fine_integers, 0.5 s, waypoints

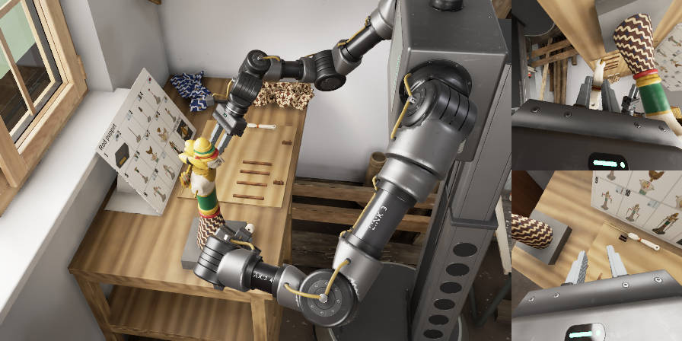R 608 -94 922, 44 37 -82, 64 -77 0, 37. L 458 246 925, -1 -77 -64, 87 -32 38, 19. Base. Camera 241 1037 1941, 15 -71 -69, -98 -17 -5
60768,-9362,92241,-26454,-9582,-8330,3650,45794,24574,92470,20137,11596,-5640,1863,0,0,0

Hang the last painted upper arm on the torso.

60698,-9413,92125,-26399,-9680,-8306,3650,54914,27741,100335,16528,15220,-8771,18,-3,1,0
